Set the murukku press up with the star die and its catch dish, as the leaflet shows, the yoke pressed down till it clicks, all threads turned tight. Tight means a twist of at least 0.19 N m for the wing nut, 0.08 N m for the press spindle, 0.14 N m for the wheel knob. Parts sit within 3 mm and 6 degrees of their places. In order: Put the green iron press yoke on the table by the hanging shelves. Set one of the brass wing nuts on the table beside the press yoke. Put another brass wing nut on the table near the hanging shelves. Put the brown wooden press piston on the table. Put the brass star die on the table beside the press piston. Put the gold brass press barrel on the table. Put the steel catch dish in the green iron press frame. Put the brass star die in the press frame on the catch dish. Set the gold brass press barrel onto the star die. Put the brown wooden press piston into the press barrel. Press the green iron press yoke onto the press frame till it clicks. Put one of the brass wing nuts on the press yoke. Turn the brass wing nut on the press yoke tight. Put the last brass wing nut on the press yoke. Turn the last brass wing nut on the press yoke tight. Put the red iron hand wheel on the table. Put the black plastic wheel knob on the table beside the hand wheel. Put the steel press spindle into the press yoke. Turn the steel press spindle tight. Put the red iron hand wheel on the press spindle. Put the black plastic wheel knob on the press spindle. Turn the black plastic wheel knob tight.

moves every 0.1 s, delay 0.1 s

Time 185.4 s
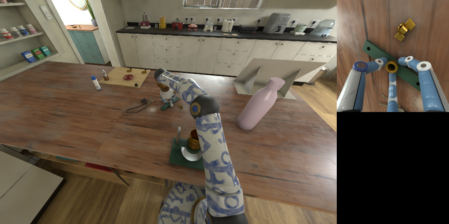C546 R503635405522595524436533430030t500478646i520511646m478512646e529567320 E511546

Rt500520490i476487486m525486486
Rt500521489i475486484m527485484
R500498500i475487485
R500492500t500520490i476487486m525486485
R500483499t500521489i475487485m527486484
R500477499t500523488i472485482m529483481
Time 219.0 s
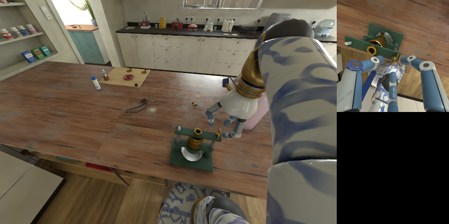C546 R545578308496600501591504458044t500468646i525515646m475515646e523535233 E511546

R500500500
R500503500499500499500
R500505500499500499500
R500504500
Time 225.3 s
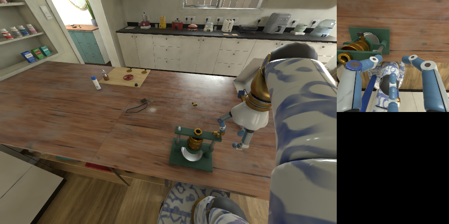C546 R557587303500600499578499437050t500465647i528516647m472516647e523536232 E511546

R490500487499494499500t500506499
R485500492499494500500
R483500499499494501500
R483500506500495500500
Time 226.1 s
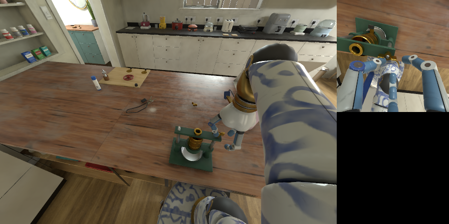C546 R548587304501600498587498450045t500473645i528516647m472516647e522537228 E511546

R512501516500495500500t500493502
R517500512501495500500t500495501
R519500504501495500500
R518500497500495500500t500501499
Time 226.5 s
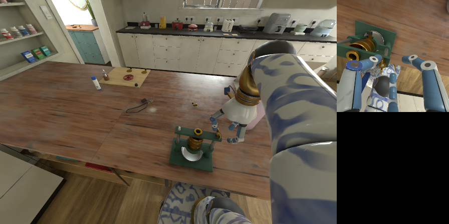C546 R553587310500600498590499457051t500463648i528516647m472516647e526535234 E511546

R514500491500496499500t500504499
R510500487500495499500t500506499
R503500484500495500500t500508499
R497500483500495500500t500509498
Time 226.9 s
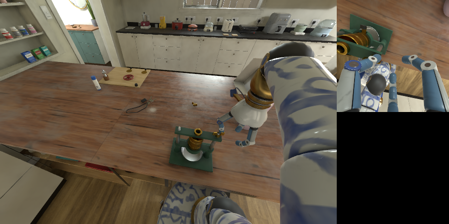C546 R558587305500600499593499464050t500465647i528516647m472516647e526535231 E511546

R489499486500494500500t500505499
R485500492499494500500
R483501499499494500500
R483501505500495500500t500497501
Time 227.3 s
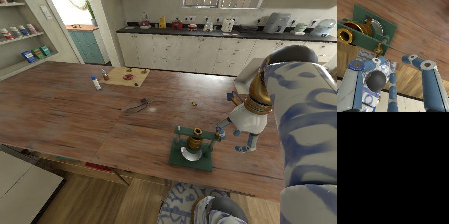C546 R553587302500600499596499472045t500473645i528516647m472516647e524537227 E511546

R486501512500495500500t500495501
R491501517500495500500t500494502
R498501520500494500500t500493502
R503500519500495500500t500493502
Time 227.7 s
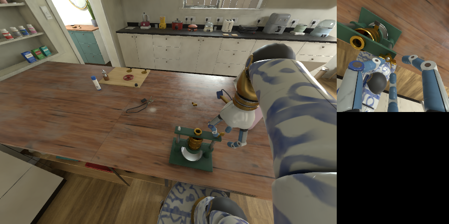C546 R549587306501600498598499478046t500471646i528516647m472516647e525536230 E511546

R504500513t500495501
R502500506t500498500
R501500501501500500500
Rt500502499
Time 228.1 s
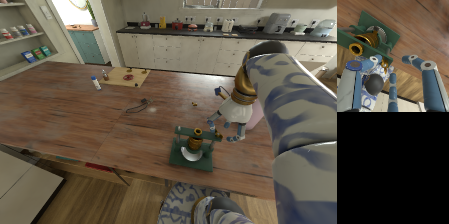C546 R550587311501600498598499482051t500464647i528516647m472516647e528534234 E511546

Rt500503499
R502500501500500500500t500504499
R508500504500498500500t500504499
R514500506500496500500t500505499
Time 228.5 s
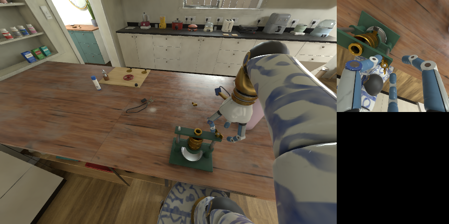C546 R551587311501600499598499483051t500464647i528516647m472516647e528534234 E511546

R517500503500495500500
R517500497500495500500t500506499
R514500491500495500500t500506499
R510500487500495500500t500507499
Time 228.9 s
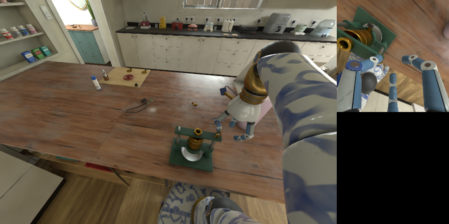C546 R557587311500600498599500490050t500465647i528516647m472516647e530534236 E511546

R503499484500495500500
R496500484500495500500t500504499
R489500487500494499500
R484500492500494499500t500499500
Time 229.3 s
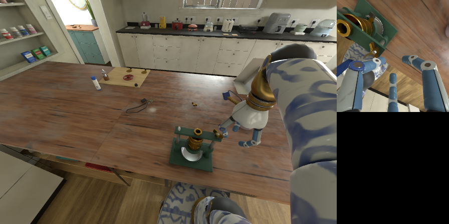C546 R557587305500600499600500497045t500473646i528516647m472516647e528535231 E511546

R482500499499495500500t500497501
R483500506499495501500t500495501
R487501513500494501500t500494502
R491501517500494500500t500492502
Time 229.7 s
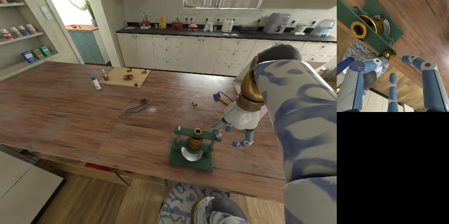C546 R551587305500600498600500505044t500474645i528516647m472516647e527536229 E511546

R497501520500495500500t500492502
R504501520500495500500
R511501516501495500500t500497500
R516500511501495500500
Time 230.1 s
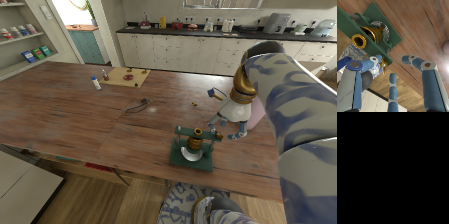C546 R550588313500600498599500513051t500464647i528516647m472516647e530534234 E511546

R517500504501495500500t500502499
R517500498500496500500t500505499
R514500491500496500500t500507499
R510500486500495500500t500509499
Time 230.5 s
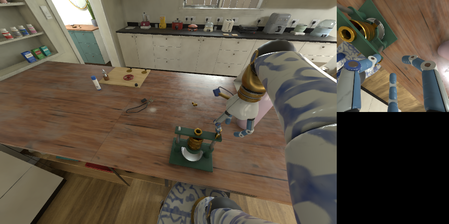C546 R557588313500600499598500520052t500462647i528516647m472516647e532533237 E511546

R503500481500494499500t500509499
R495500483500494499500t500505499
R489500487500494500500
R485500492499494500500t500498501
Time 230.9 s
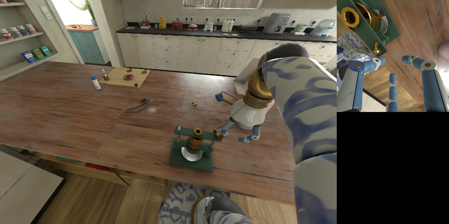C546 R557588307500600499596500527045t500473645i528516647m472516647e530534232 E511546

R482500499499494500500t500496501
R481501506500495500500t500494502
R485501512500495500500t500493502
R490501516500495500500t500492502
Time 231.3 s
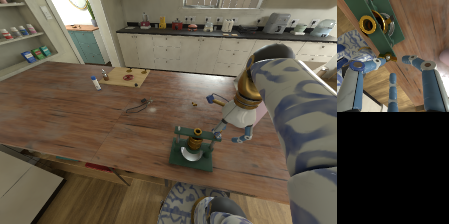C546 R550588308501600499594500535045t500472646i528516647m472516647e530535230 E511546

R496501518500496501500t500494501
R500500516501497501500t500496500
R503500511501497500500t500499500
R503500507t500501500
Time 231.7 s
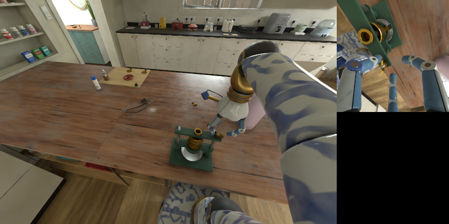C546 R549588314501600499591500541051t500463647i528516647m472516647e533533236 E511546

R502500504500499500500t500503500
Rt500505499
hold
R501500500t500506499
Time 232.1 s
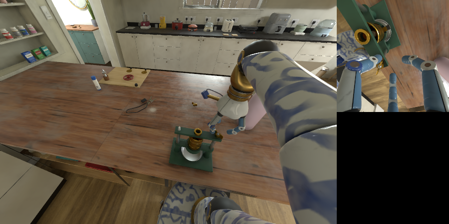C546 R549588315500600499591500542051t500464647i528516647m472516647e533533237 E511546

Rt500506499
hold
Rt500505498
Rt500505498
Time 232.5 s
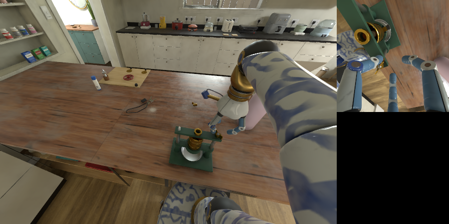C546 R550588315501600499591500542049t500466647i528516647m472516647e533533237 E511546

Rt500505498
hold
Rt500505499
hold
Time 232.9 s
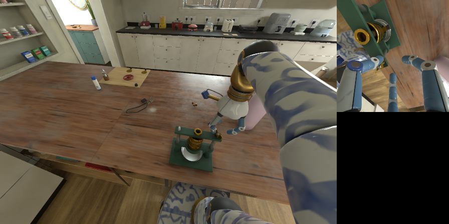C546 R550588315501600499591500542048t500468646i528516647m472516647e533533237 E511546

hold
R496501492500503500500
R492503483500506500500
R491504482500506500500t500501500
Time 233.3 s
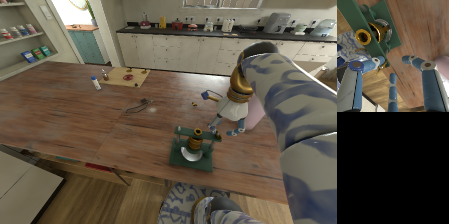C546 R548589313501600499592500539046t500471646i528516647m472516647e532533235 E511546

R493503487500504500500t500501501i498499500m502499500
R496501494499503500500t500503501i495497500m504497500
R498500497
R500500500500502500500t500504500i495497500m504497500
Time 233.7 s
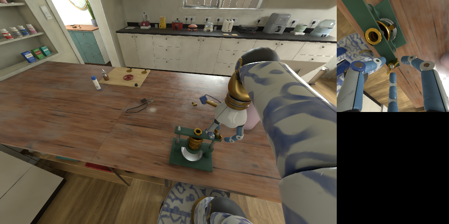C546 R546590309501600499594500534040t500474646i525514647m475515647e530535230 E511546

Rt500505500i495497500m504498500
R501501500500502500500t500505500i495497500m504498500
Rt500505500i495497500m504498500
R500501500500501500500t500505500i495497500m504498500
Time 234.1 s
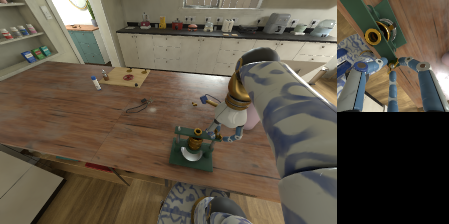C546 R546590308500600499595500531029t500478647i519511647m480512647e530535230 E511546

R501501501500502500500t500506500i495497500m504498500
R501501501t500506500i495497500m504497500
R501501501500502500500t500506500i495497500m504497500
Rt500507499i495497499m504497500
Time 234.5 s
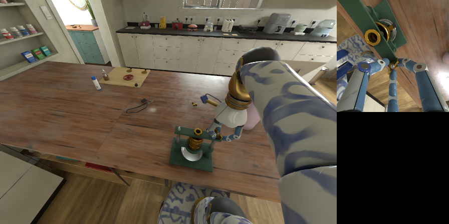C546 R546589308500600498596501529020t500482647i514508647m483509647e530535230 E511546

R501501500500502499500t500503499i494496499m505498500
Rt500502499i498498499m505498500
Rt500510495i488493493m509495495
R501502500500501500500t500519490i478487485m517489488
Rt500527484i469482475m525484479
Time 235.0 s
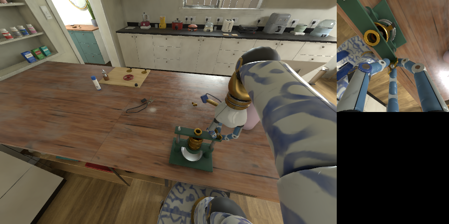C546 R546589308500600498596500527015t500484647i514508648m488507647e529535230 E511546

R501501500t500526485m524485481
hold
R501501500500502500500t500525486
R501501500499512500500
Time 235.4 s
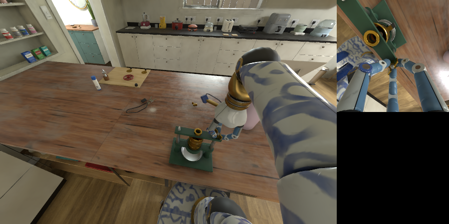C546 R546590309500600499596500527013t500485647i513508648m489507646e529535230 E511546

R501501500499524500500
R501501500499530500500
R501501499499532500500
R501501500499533500500i467486476m522482482
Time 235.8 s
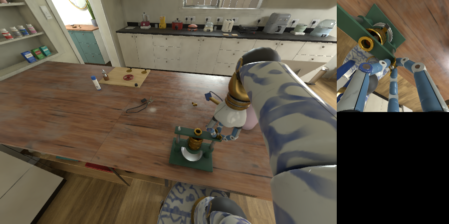C546 R546590309500600499600500500013t500486647i515505648m490509646e527535230 E511546

R501501500499532500500
R501501499499532500500t501524486i464490476m521480482
R501501500499533500500t501523486i463493475m520478481
R501501500499533500500e497500502
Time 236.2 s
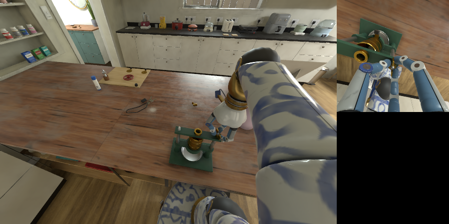C546 R546590309500600499590499456014t500486646i517500647m492511645e523536231 E511546

R501500499499533500500t501523487i461498476m518474482
R502500499499532500500t501522487i460500476m516472482e499500501
R501500499499532499500t501522487i460503476m514469482
R500500497499522499500t502521488i462506477m512465481
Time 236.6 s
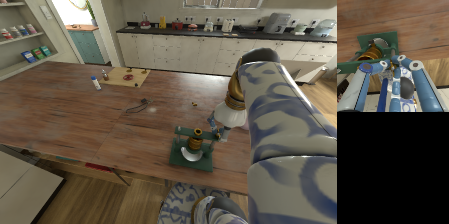C546 R546590309500600500557500418013t500489645i514494645m495516644e521536232 E511546

Rt502520488i462509478m511463481
R500499498t502520488m509462482
Rt503520488i462510478
R500499498498503499500t503520488
